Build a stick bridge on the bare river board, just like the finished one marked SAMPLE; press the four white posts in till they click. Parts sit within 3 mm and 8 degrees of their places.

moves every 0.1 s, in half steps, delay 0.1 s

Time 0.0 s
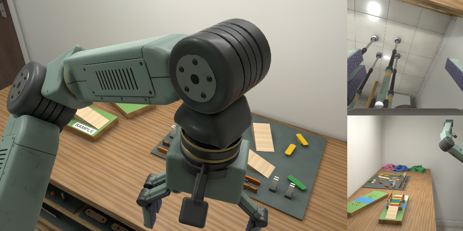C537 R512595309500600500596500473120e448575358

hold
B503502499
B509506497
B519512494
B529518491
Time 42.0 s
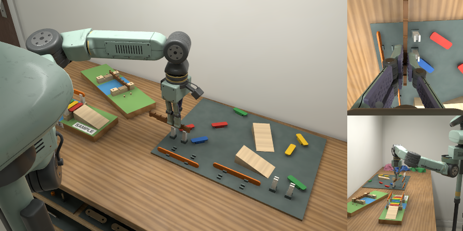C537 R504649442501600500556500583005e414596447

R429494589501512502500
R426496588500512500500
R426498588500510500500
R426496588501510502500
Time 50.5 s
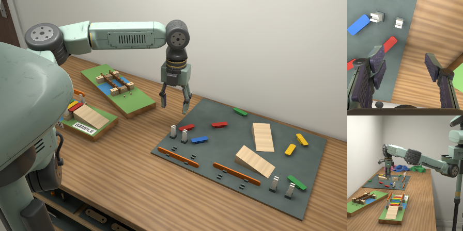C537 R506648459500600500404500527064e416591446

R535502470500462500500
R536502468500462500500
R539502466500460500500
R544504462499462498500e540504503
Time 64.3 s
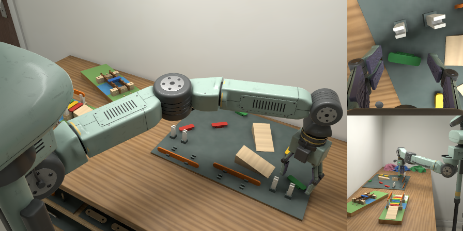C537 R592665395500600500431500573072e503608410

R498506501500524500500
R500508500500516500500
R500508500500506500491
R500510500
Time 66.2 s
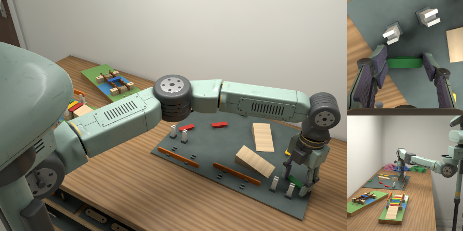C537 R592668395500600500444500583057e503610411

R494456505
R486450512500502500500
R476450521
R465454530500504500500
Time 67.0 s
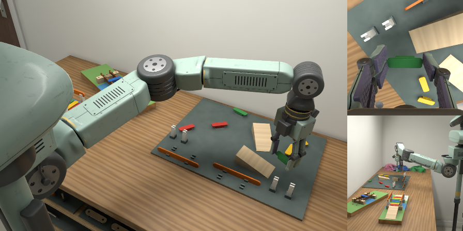C537 R580651405501600500448501586057e493601421

R417490572500522503500e422500566
R414494575500526503500
R413496576498528501500
R414498575498528501500
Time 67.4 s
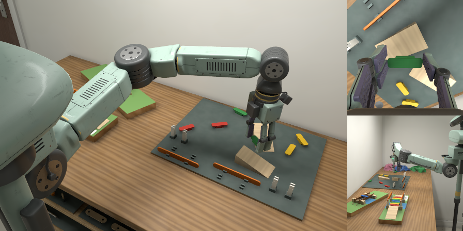C537 R563649420500600500463500593057e477600434

R414498575500528500500
R413498576501528502500
R414496575501528502500
R413498576500530503500
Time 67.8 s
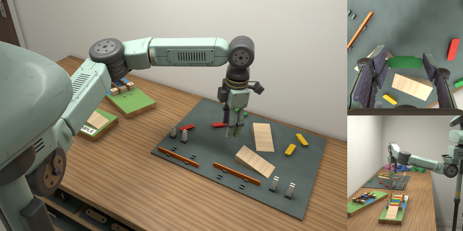C537 R546649435501600500482500598057e458600444

R414498575498530501500
R414498575498528501500
R414498575500528500500
R416498574501528502500
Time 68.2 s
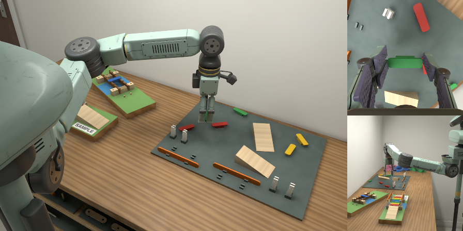C537 R528648451500600500503500600057e440601449

R414498575501528502500
R414496575498528501500
R416498574498528501500e431490494
R414498575501530502500e433486490
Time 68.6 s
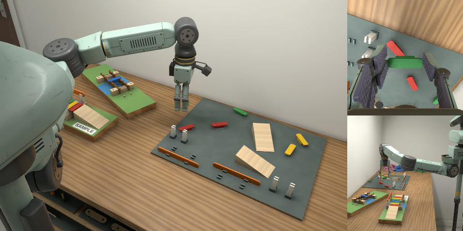C537 R510648466500600499523501597057e425603450

R414496575501530502500e438494490
R414496575500528500500
R413498576500528500500
R416498574501528502500
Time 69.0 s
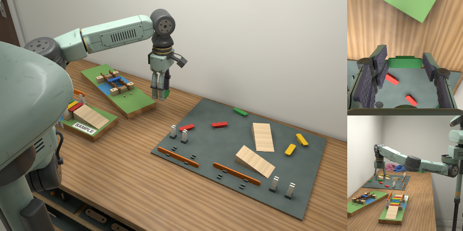C537 R492647482500600499543500590057e412602448

R417496572501528502500
R416498574501530502500
R416498574500528500500
R414498575500528500500
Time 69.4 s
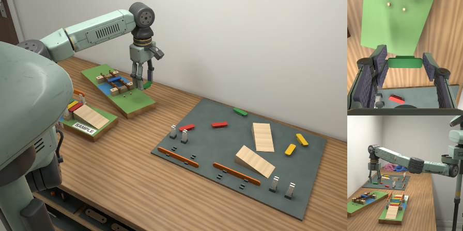C537 R475647497500600500561500579057e404604446

R413498576503526500500
R416498574503524500500
R416500574501518502500
R417504572501514502500
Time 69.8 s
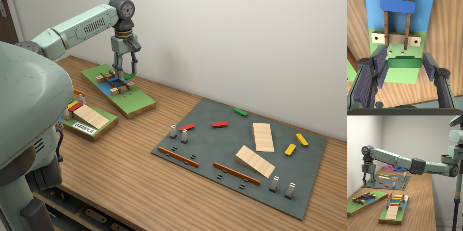C537 R457646513501600499574500567057e400604445

R422512568501510502500
R432518559501508502500
R452526545
R471528528503502500500
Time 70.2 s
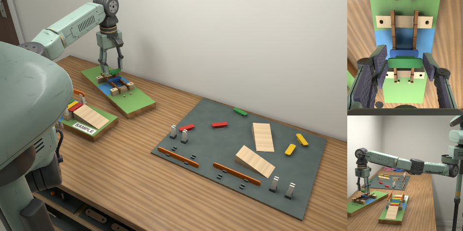C537 R442649526500600499578500562057e403605446

R488526513
R495518504
hold
hold
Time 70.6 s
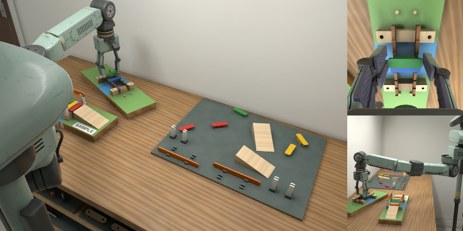C537 R439654528500600500579500562057e403608447

R501500502
hold
hold
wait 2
R500504500
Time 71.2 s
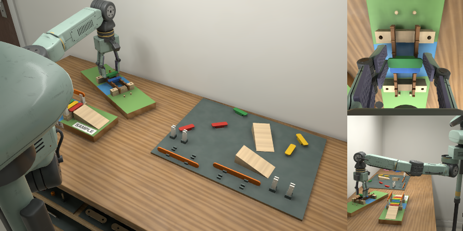C537 R439654528500600500579500562057e403608447

R500510500
R500516500
R500518500
R500516500
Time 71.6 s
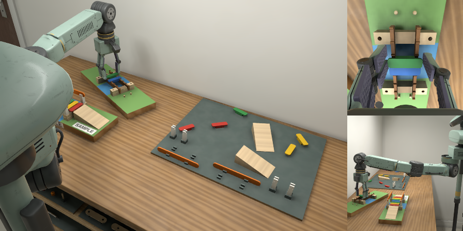C537 R439656529500600500579500562057e403609447

R500510500
R500504500
hold
hold
R500502500500500500515
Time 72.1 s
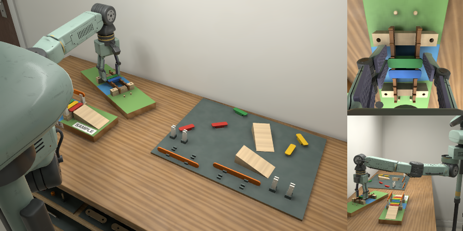C537 R439657529500600500578500562057e402610447

R500502500500500500511
hold
hold
hold
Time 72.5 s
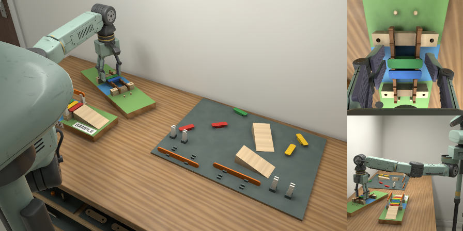C537 R439658529500600500578500562068e402610447

hold
R500494500
R500484500
R500474500
R500470500
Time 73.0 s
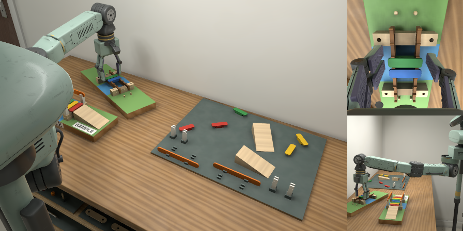C537 R439656529500600500578500562068e402609447

R500472500
R500480500
R500488500
hold
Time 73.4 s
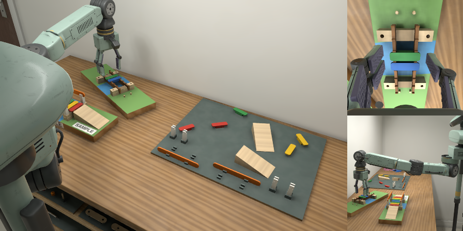C537 R439651528500600500578500562068e403606447

hold
R500500500
hold
B500498500
B499494499
B499488497
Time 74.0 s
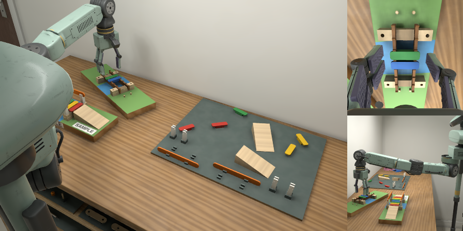C537 R439650528500600500578500562068e404606447

B499481496
B500475495
B499469494
B499465493
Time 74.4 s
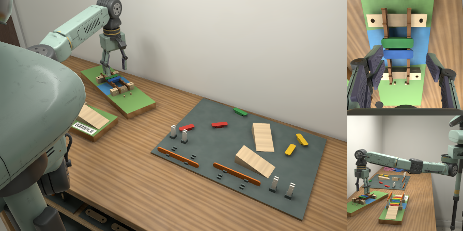C537 R448650525500600500579500561068e411606444

B498461492
B498459491
B498457491
B499456491
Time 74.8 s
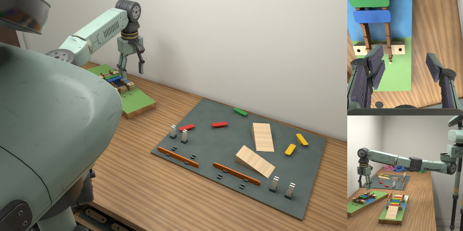C537 R466650517500600500580500559068e428606437

B499457491
B499458491
B498461492
B498465493
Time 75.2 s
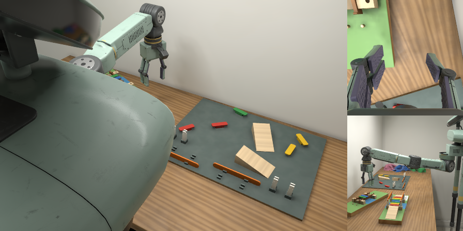C537 R488650507500600500582500557068e447606428

B499469494
B499474495
B499479496
B499486497
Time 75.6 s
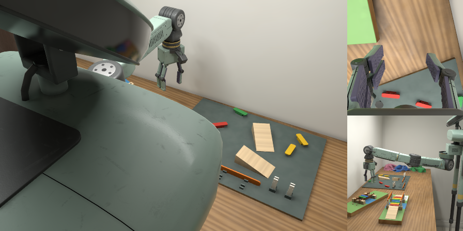C537 R503650499500600500583500556068e461606421

B500493498
hold
hold
hold
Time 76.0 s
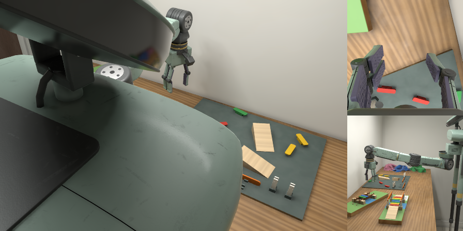C537 R508650497500600500583500555068e465606419

hold
hold
hold
R513500497500502500504
R530502492500506500500
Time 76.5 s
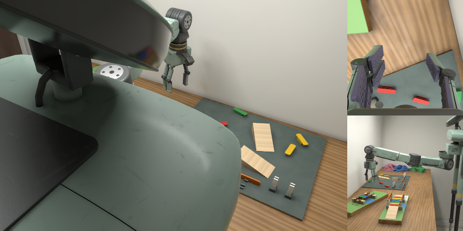C537 R507650497500600500583500555068e465606419

R551506485502516499500
R562508483502526499500
R562508483503532497500
R553506485503534497500
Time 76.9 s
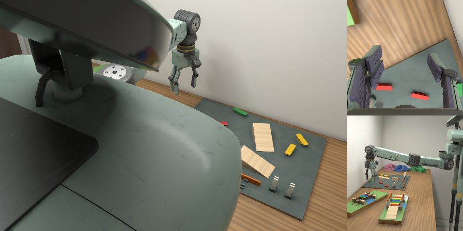C537 R516651495501600501589499546072e468607419

R546506486503536497500
R548504488503538497500
R546506489504536499500
R545506487504536499500
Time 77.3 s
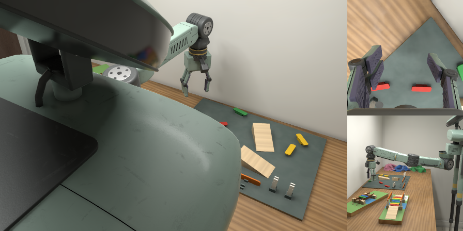C537 R527652492503600503597497522072e470607420

R545506487504536499500
R548504488504538499500
R546504489504536499500
R545506487504536499500
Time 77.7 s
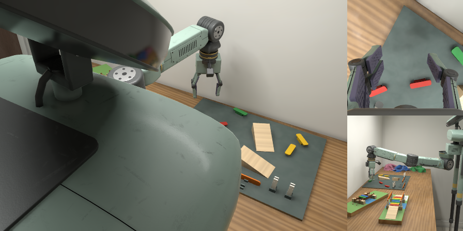C537 R536654489504600505600496496072e474608420

R546506486504536499500
R546506486504536499500
R548508488504536499500
R546508489506536500500
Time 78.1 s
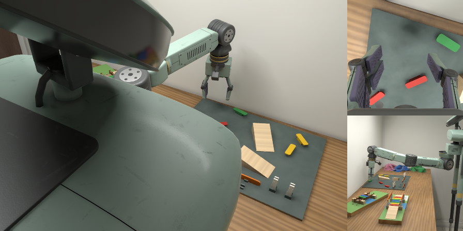C537 R546655487506600507595496470072e477609421

R545510487506536500500
R545512487506536500500
R548516488506534500500
R552518487506534500500
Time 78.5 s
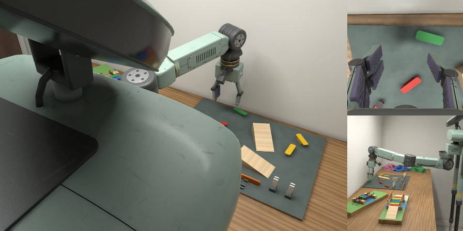C537 R555657484508599508584498447072e482610421

R548524485504526499500
R538528488503518500500
R524526495
R511520498
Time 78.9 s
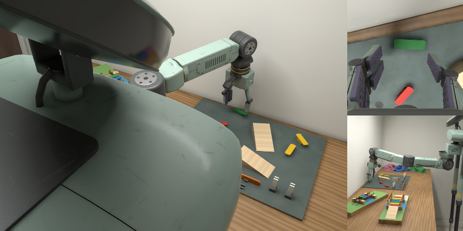C537 R565662481510599510573500431072e487612421

R501510502502500499500
hold
R500500500
hold
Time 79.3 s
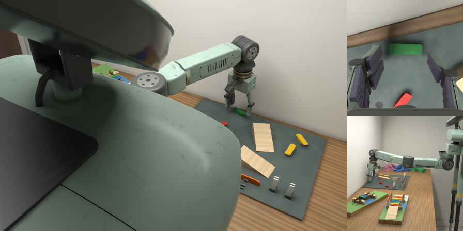C537 R566664481510599510572500430072e488614421

hold
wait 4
R501504502
R503508503
R504512505
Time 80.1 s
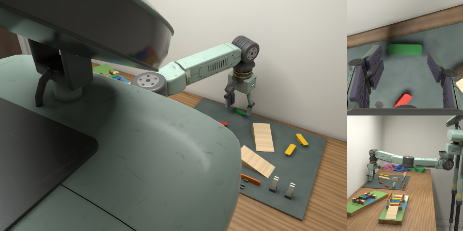C537 R566665481510599510572500430072e488614421

R503512503500500500491
R501512502
R500512500
hold
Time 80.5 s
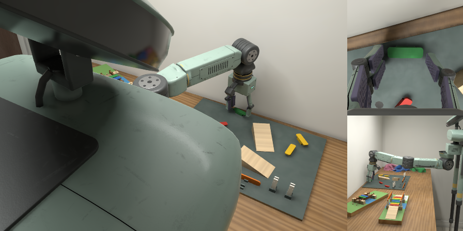C537 R567667482510599510572500430064e489615422

hold
hold
R500500500500500500460
R501500502500500500460
R501500502500500500460
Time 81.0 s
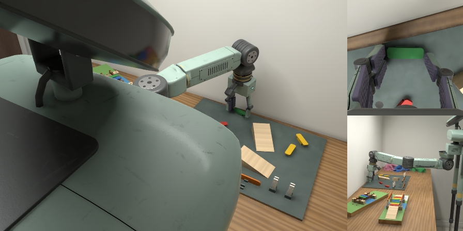C537 R567668482510599510572500430061e488616422

R500500500500500500460
R500500500500500500490
R500500500500500500490
R500500500500500500490
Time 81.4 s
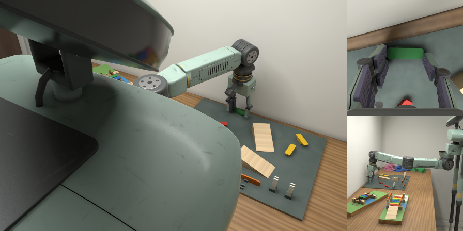C537 R567668482510599510572500430057e489616422

hold
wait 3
R500486500
R497472500
R484462503
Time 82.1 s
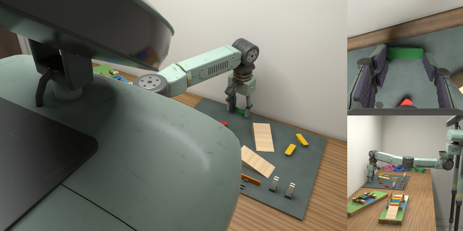C537 R567666482510599510572500430057e489615422

R467460508498496501500
R442462516497488500500
R421466521497480500500
R412472524497474500500
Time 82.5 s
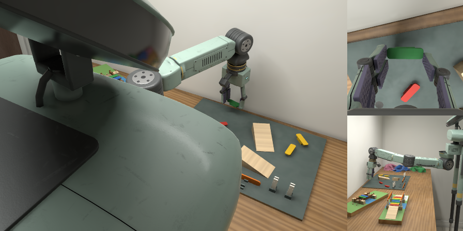C537 R558658484509599510575500434057e485611421

R416480523498470501500
R422486520497466503500
R424488519497464503500
R424488519498464501500
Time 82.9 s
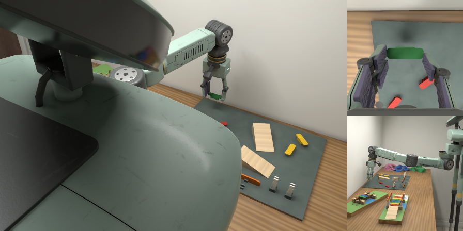C537 R541654489506599510588499453057e474609421

R422490520498466501500
R425490520498466501500
R422490520498464501500
R425488520498466501500
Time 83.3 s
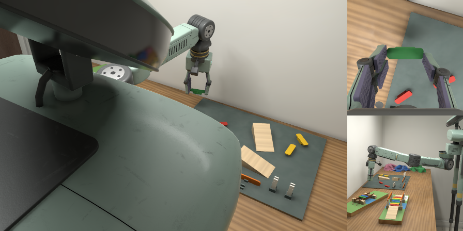C537 R525652493503599510597499476057e466607419

R422488520498466501500e473500494
R425488520501466502500
R422490520501464502500
R426490519501464502500
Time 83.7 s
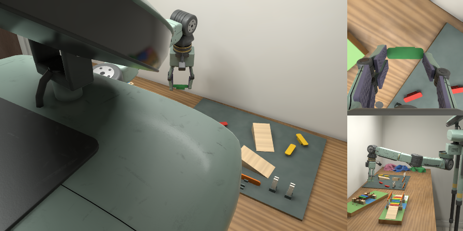C537 R509650497500599511600500501057e460606418

R424490519501464502500
R424488519501464502500
R422488520501466502500
R425488520501466502500
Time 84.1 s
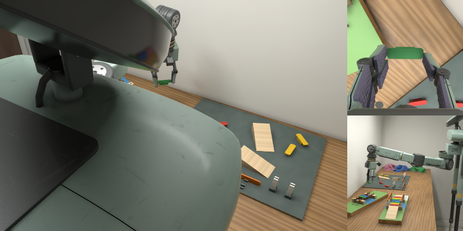C537 R494647501497599511596500526057e455605416

R422490520501466502500
R419490520503464500500
R416492523503466500500
R410496525504470502500
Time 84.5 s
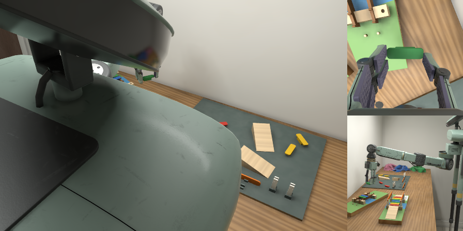C537 R478645505494599511587500549057e453603415

R412502524503476503500
R428512518501484502500
R451518514
R473520508501498502500
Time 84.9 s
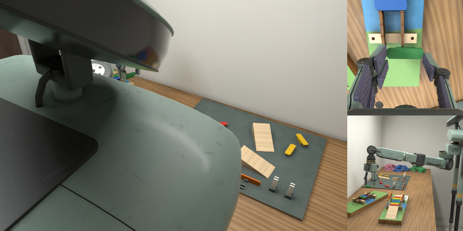C537 R461646509492599510579500562057e454603415

R490516504
R497510500
hold
hold
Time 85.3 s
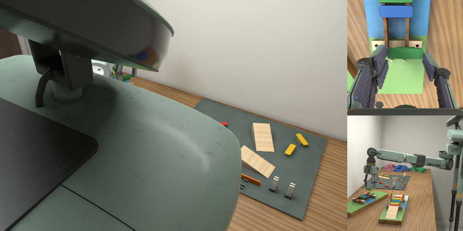C537 R459649510491599511579500562057e453605415

hold
B500503500
B500511500
B500520500
B500527500
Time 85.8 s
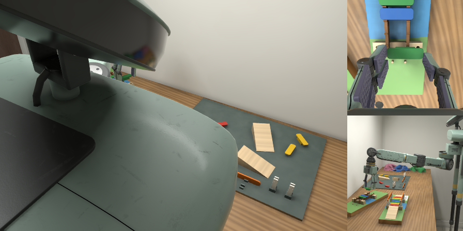C537 R457649511491599511579500562057e452605416

B500526500
B501519499
hold
hold
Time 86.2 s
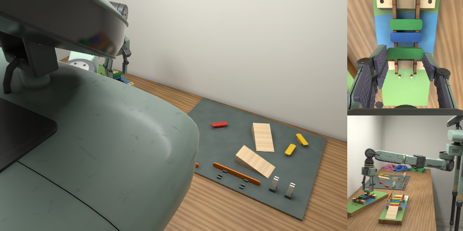C537 R449649516492599511579500562057e443605421

hold
hold
hold
hold
